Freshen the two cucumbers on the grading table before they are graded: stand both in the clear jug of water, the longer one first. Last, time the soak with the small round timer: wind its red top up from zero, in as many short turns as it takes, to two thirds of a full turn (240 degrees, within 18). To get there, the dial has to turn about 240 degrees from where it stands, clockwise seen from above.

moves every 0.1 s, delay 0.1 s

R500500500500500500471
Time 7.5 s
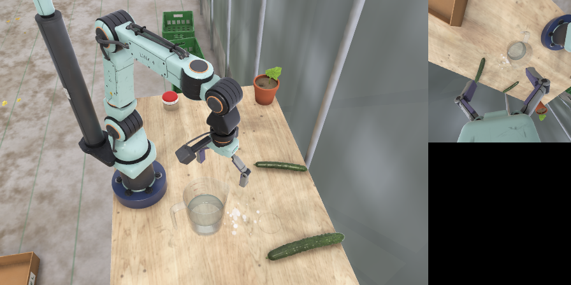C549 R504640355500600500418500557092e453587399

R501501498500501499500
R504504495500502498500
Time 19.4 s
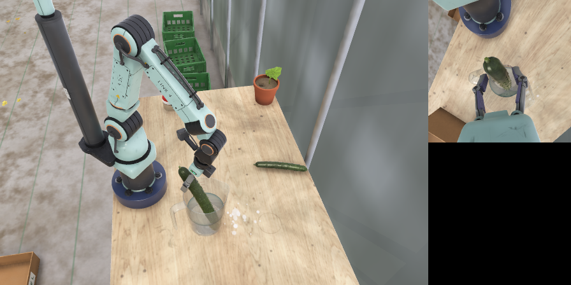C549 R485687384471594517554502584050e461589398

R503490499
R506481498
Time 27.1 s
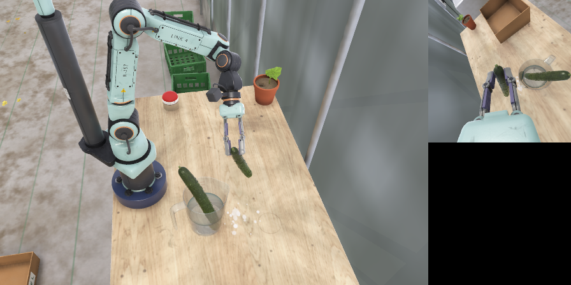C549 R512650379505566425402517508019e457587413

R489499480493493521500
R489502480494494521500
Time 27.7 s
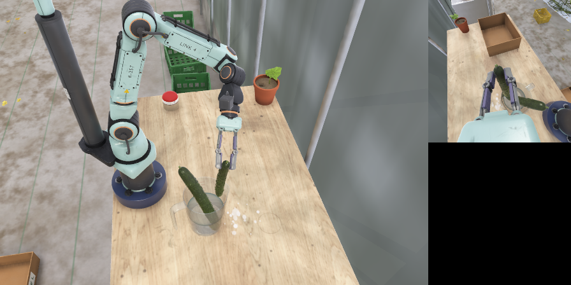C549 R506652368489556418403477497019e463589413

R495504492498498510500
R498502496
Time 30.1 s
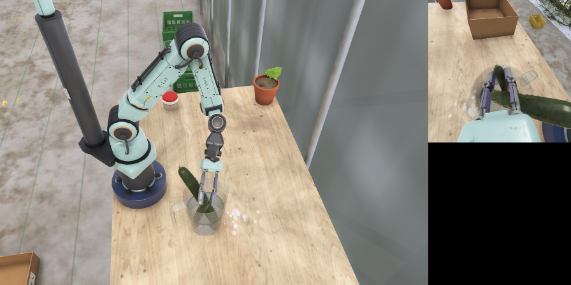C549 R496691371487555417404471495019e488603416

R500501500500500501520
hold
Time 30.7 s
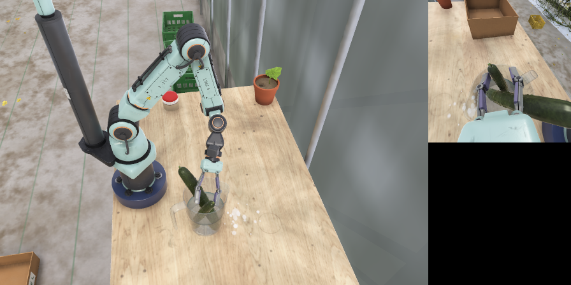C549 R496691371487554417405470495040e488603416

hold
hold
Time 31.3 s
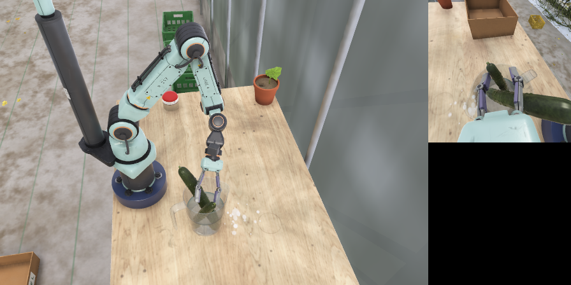C549 R496690373487554417405470496040e487602417

R508480530503497498500e479486506
R510481535504493498500
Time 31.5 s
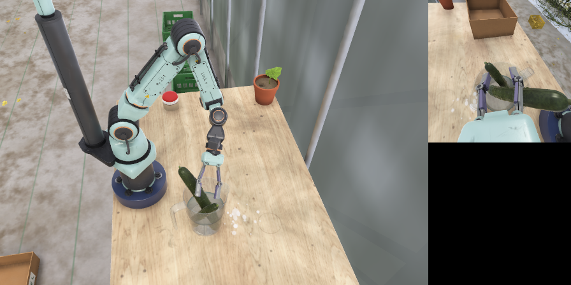C549 R497686377488555417405471495040e483599418

R513486540507489497500
R515490543509485497500
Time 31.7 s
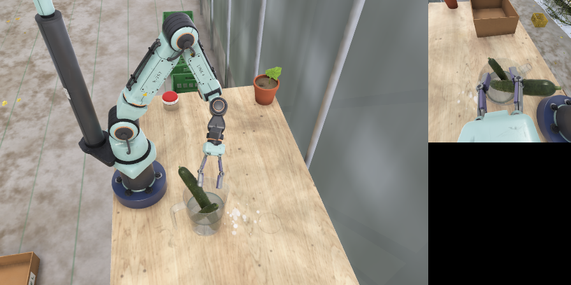C549 R499683384492558419405472489040e479597420

R516494546511483497500
R515496548512482497540
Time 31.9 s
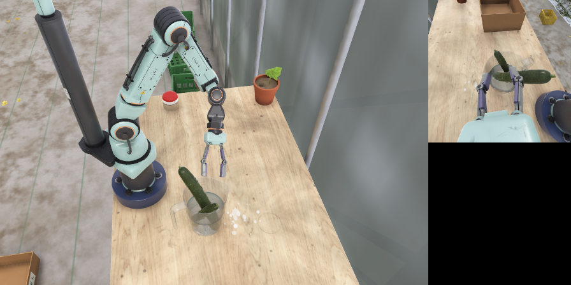C549 R501681392501562422405475479040e474594421

R513498551513482498540
R511500554513481498540
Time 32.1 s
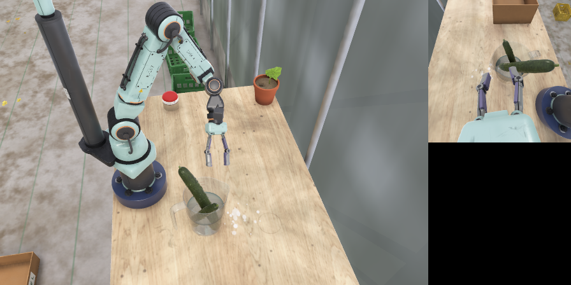C549 R504681400511568427408479467040e470593422

R508501556513481500540
R504502557513482500537
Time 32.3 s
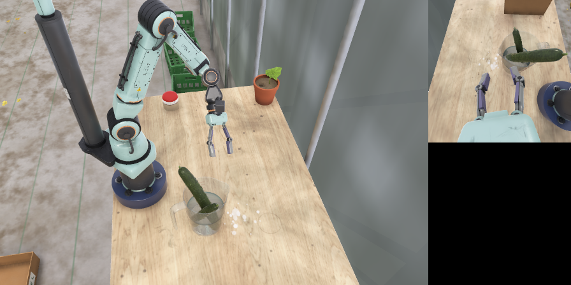C549 R506681412521574437414484452066e467592422

R501503559513482502500
R498505561513482503500
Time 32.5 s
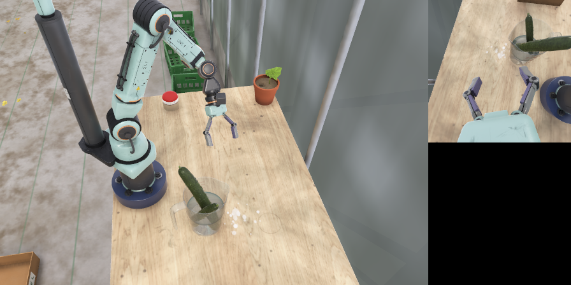C549 R506681420526578443418486444086e465591423

R494506562513481504500
R490508562512481505500
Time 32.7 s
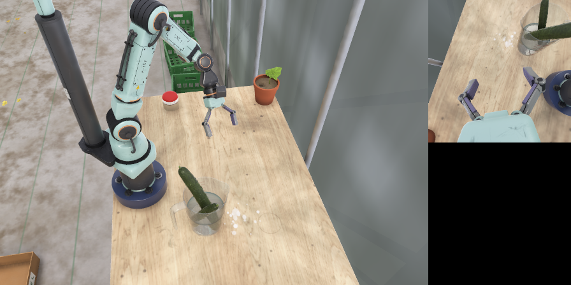C549 R506682434531584455427490432086e465591425

R486509562512482506500e504504508
R483511562511482507500
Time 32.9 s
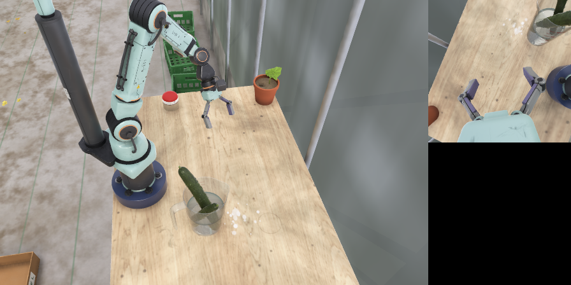C549 R504683442532587462434492426086e465591426

R479512561510482508500
R475513559509482508500
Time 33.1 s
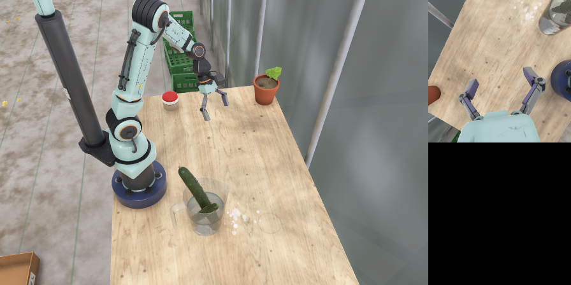C549 R500686455532591474445495417086e466593428

R471515558509483509500
R469516556508484510500
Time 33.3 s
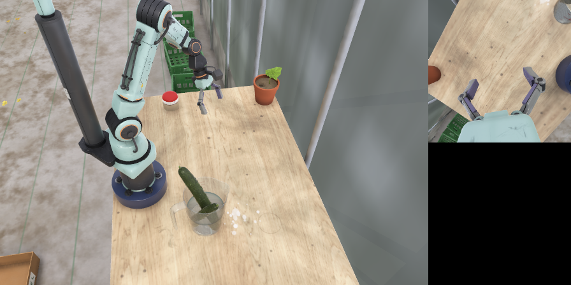C549 R496687463530593480452496412086e468594432

R466517554507484510500
R463517552506484510500
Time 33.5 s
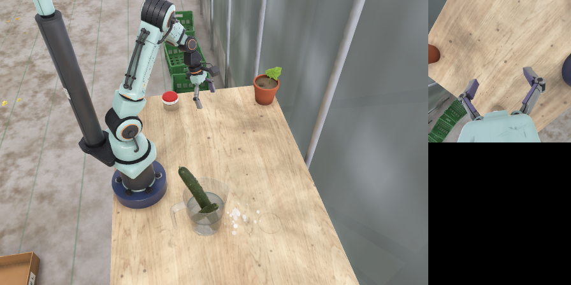C549 R489691476525596488463498407086e469597436

R460518549505484510500e510518526
R458519547504484511500
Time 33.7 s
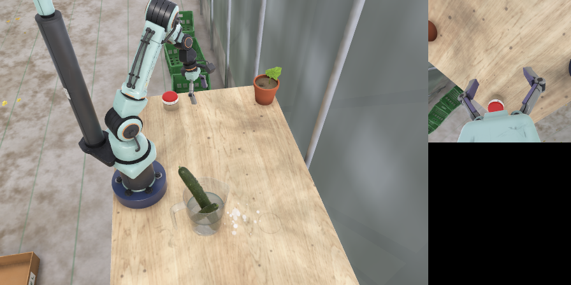C549 R482694484520598493473499404086e471600441

R455520544503484511500
R454519541503484511500
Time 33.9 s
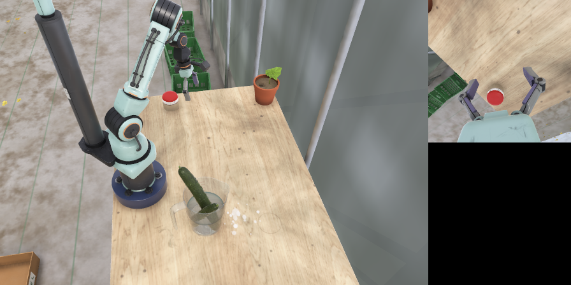C549 R475698492514599497482499402086e472604446

R455518536502485511500
R459517530501487510500
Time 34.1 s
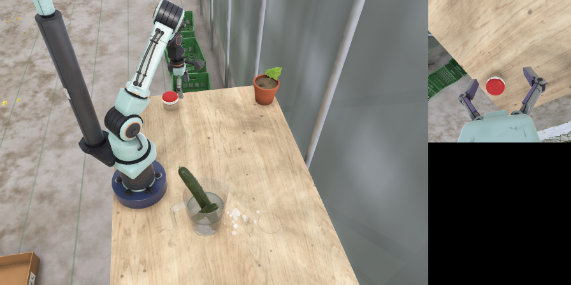C549 R468700498509600499490500401086e472608451

R468513522500490507500
R477509515500493505500
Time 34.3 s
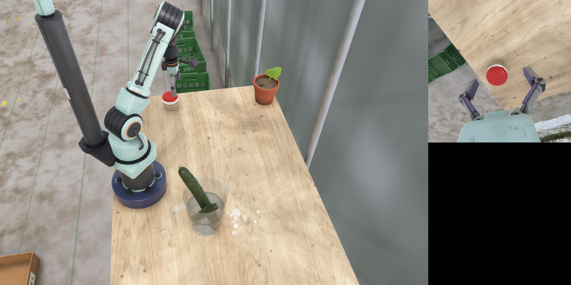C549 R460704504502600499499499400086e471611456

R488504508
R495502503
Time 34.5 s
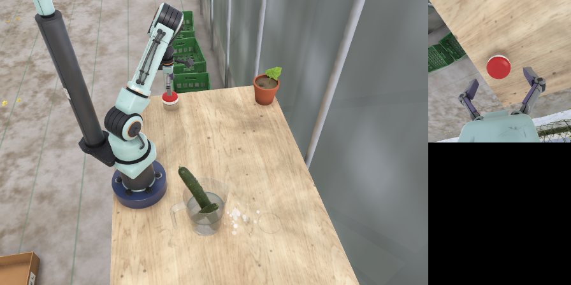C549 R457705506500600499502499400086e470612457

hold
hold
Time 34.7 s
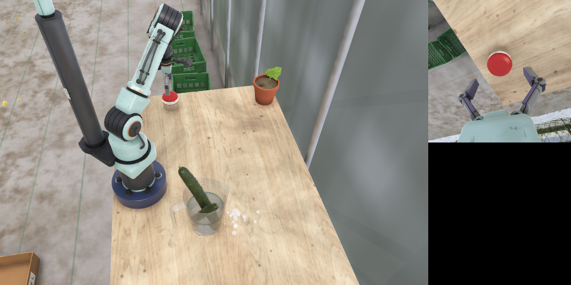C549 R457705506500600499502499400086e470612458

R500503500
R500507500
R500515500e506510506
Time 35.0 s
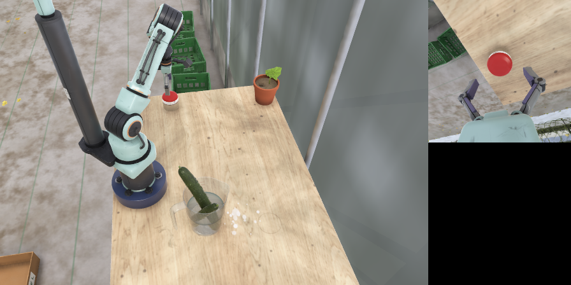C549 R457705506500600500502500400086e470613458

R500521500
R500525500
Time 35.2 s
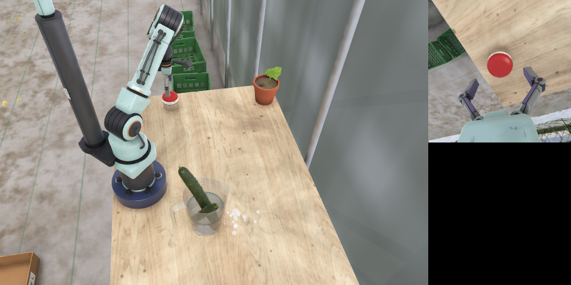C549 R457709506500600500502500400086e471615459

R500524500
R500520500
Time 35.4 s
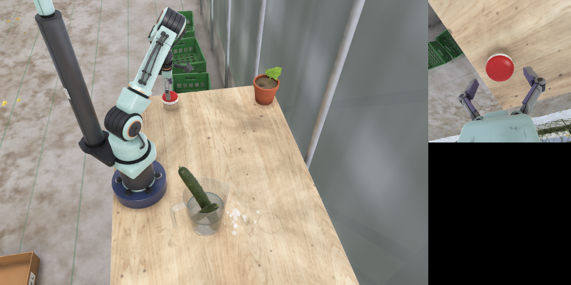C549 R457713506500600500502500400086e472618461

R500514500
hold
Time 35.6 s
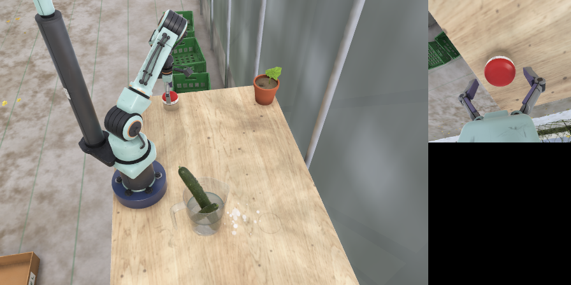C549 R457716506500600499502499400086e472620462

hold
hold
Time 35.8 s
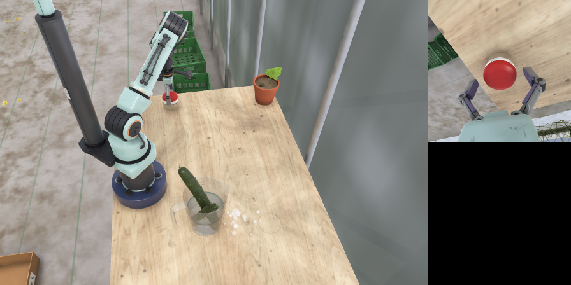C549 R457717506500600500502500400086e472620463

R500500500500500500460
R500500500500500500460
R500500500500500500460
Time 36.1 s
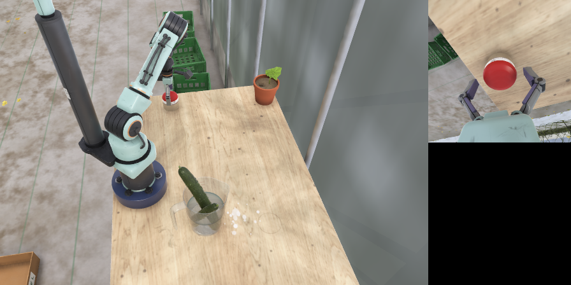C549 R457717506500600500502500400085e472620463

R500500500500500500460
R500500500500500500460
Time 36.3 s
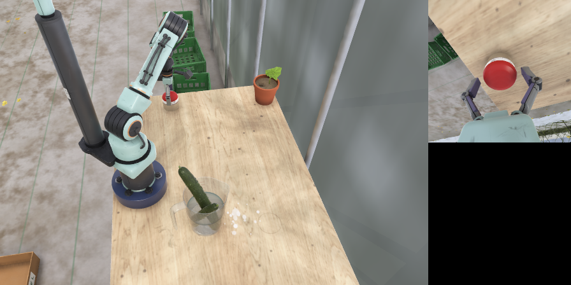C549 R457717506500600500502500400062e472620463

R500501500500500500490
R500501500500500500490
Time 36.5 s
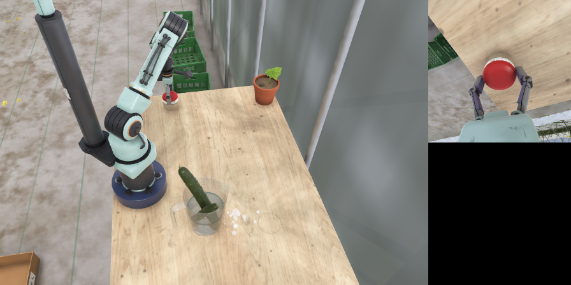C549 R457717506500600500502500400061e472620463

R500501500500500500490
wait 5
R500504500
R500507500500502500500
R500508500500512500500
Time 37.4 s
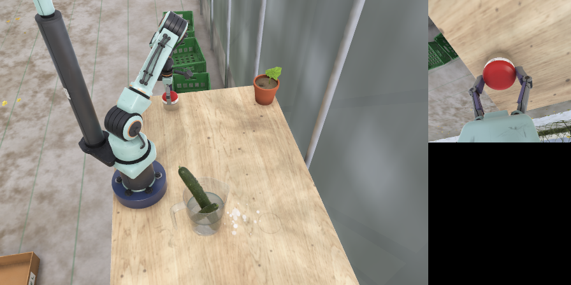C549 R457717506500600500502500400061e472620463

R500508500500525500500
R500508500500541500500e510511502
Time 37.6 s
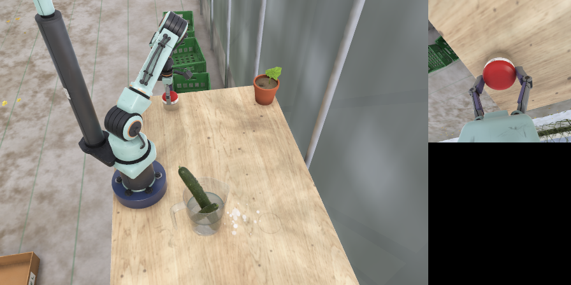C549 R457717506500600499490500401061e472620463

R500508500501553500500e512513501
R500508500500561500500e513514501
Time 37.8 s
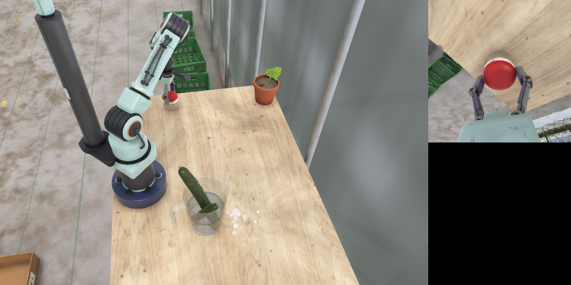C549 R457717506500600500453500412061e474622462

R500507500500564500500e512514501
R500507500500564500500e512515501
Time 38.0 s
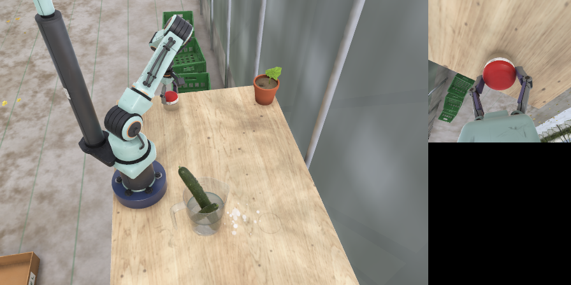C549 R457717506500600500423500436061e476623462

R500507500500564500500e512515501
R500507499500564500500e511515501
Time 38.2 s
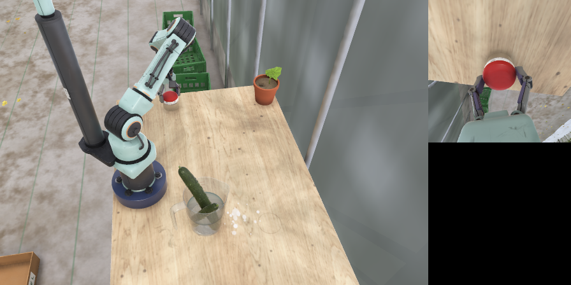C549 R457717506500600500405500469061e478625462

R500507499500564500500e510515501
R500507499500564500500e510515501
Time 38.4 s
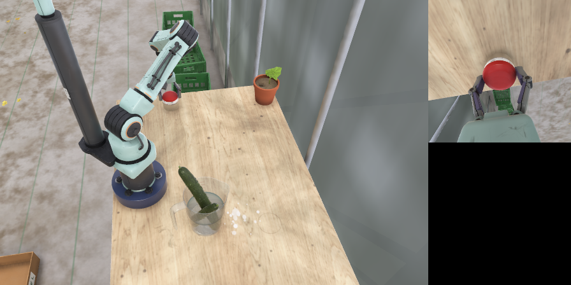C549 R457717506500600500400500497061e480627462

R500507499500564500500e510516501
R500507499500565500500
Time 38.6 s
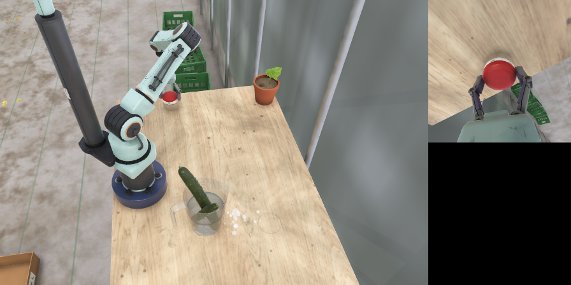C549 R457717506500600500406500535061e481629462

R499507499500565500500
R499507499500564500500
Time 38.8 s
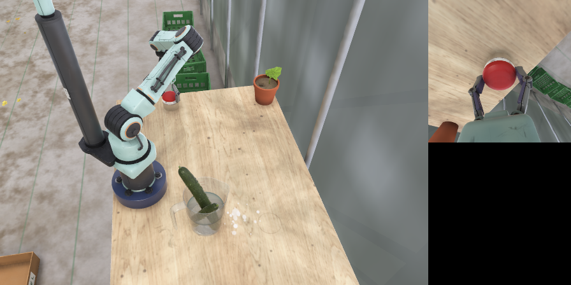C549 R457717506501600500434500575061e482631462

R499507500500564501500e509517501
R499507500500564501500e509518501
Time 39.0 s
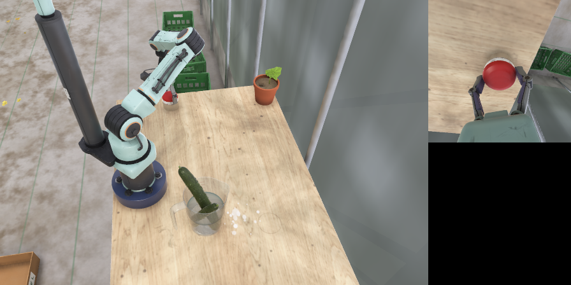C549 R457717506501600500457500590061e484632462

R499507500500564501500e509518501
R499507500500564500500e507517501
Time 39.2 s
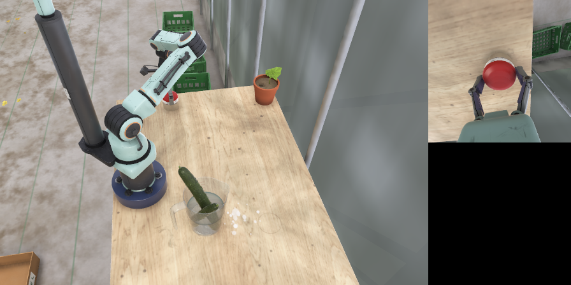C549 R457717506500600500495500600061e485635462

R499507500500564500500e506517501
R499507500500564500500e504511501
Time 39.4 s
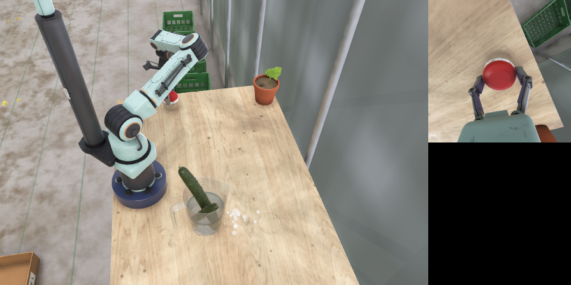C549 R457717506500600500532500595061e486637462

R499507500500563500500e502506501
R499507500500555500500
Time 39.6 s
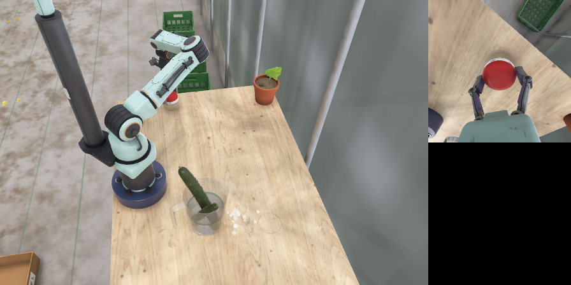C549 R457717506500600500565500576061e486638462

R499507500500543500500
R499507500501527500500
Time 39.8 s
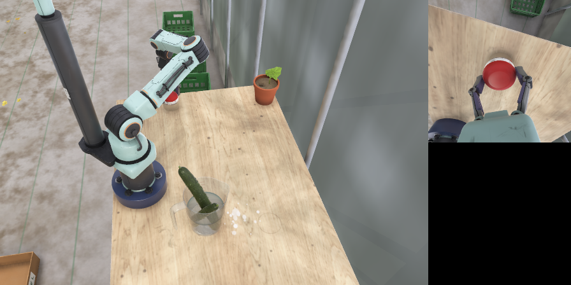C549 R457717506500600499584500554061e487638462

hold
hold
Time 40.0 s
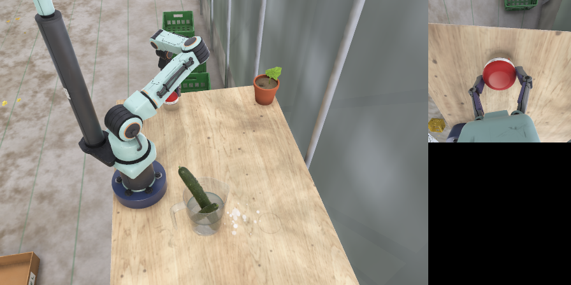C549 R457717506500600500589500545061e487638462

hold
hold
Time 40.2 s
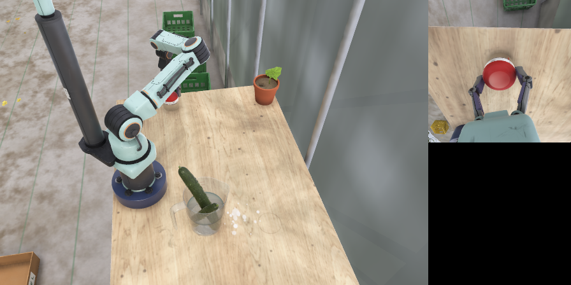C549 R457717506500600500590500544061e487638462

R500504500
R500501500500500500525
Re498496500
hold
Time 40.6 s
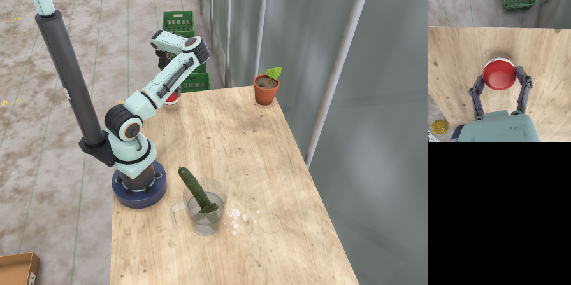C549 R457717506500600500590500544063e487638462

hold
hold
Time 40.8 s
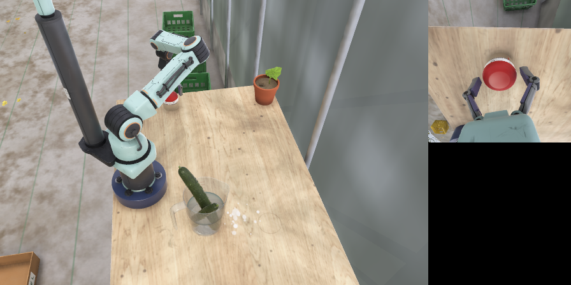C549 R457718506500600500590500544086e486637462

hold
R500499500
R500494500
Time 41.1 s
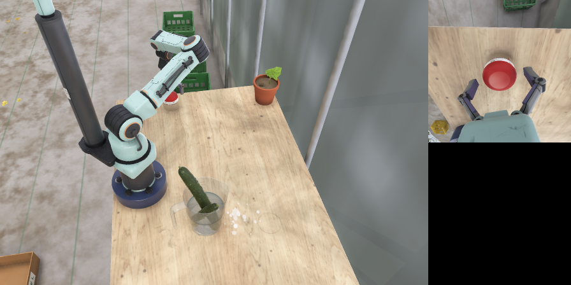C549 R457718506500600500590500544086e486637462

R500487499500500500506
R500475498
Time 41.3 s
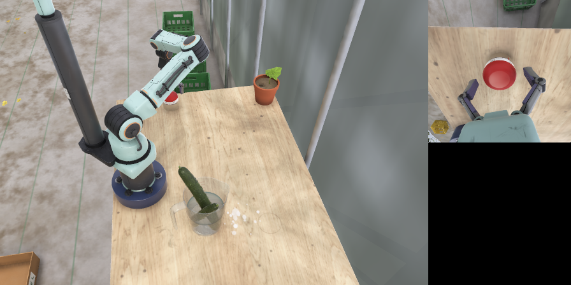C549 R457715505500600500590500544087e486636461

R499464495e495469489
R499456492e494463485
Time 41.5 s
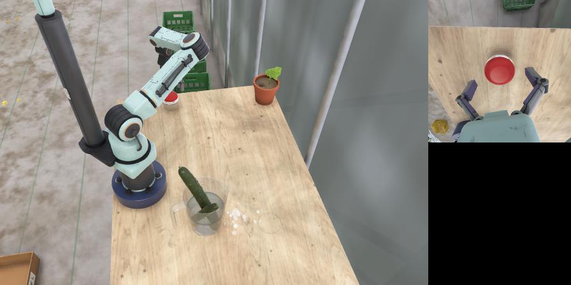C549 R457708505500600500590500544092e486632460

R498455489
R498463488
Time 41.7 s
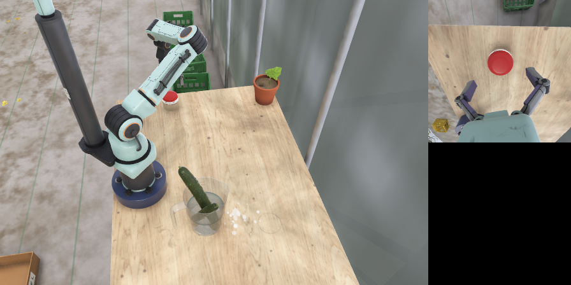C549 R456702503500600501590500544092e485625456

R498474490
R499486494
